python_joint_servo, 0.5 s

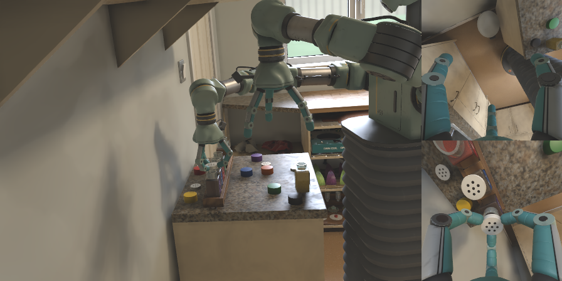R joints 95 5 -98 46 -115 107 72, 640 -56 120, -1 0 -100, -43 90 0, 33, tips 0 -24 132, 22 12 131, -21 12 131. L joints 121 40 -96 93 -111 128 -81, 483 226 316, 0 0 -100, 0 -100 0, 142, tips 0 82 147, 71 -41 147, -71 -41 147. Torso joints 370. Base. Camera 660 1161 568, -2 -96 -28, -99 5 -10
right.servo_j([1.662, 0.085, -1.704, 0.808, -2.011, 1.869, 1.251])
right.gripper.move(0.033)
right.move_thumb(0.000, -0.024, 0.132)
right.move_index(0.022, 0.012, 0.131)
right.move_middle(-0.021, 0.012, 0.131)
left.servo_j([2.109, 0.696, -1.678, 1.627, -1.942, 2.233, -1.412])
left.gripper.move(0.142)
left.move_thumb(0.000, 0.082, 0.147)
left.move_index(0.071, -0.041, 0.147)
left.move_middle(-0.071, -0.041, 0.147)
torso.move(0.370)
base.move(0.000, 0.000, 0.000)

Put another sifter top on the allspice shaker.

right.servo_j([1.654, 0.082, -1.704, 0.804, -2.016, 1.857, 1.256])
right.gripper.move(0.018)
right.move_thumb(0.000, -0.019, 0.129)
right.move_index(0.015, 0.008, 0.128)
right.move_middle(-0.014, 0.008, 0.128)
